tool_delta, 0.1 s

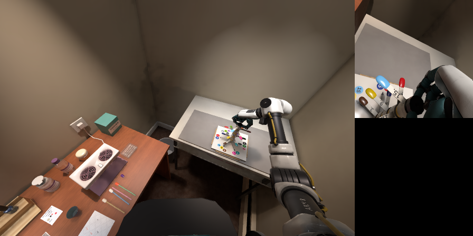R 374 548 468, 0 100 -1, -70 1 72, 10, tips 18 29 106, 18 64 108, 7 43 69, -9 40 61, -21 40 55. Base. Camera 1516, 0 72 70, 100 0 0

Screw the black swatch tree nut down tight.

R501499500500501558490t501509496i502491496m500500498r500500498l500500498 B500500500
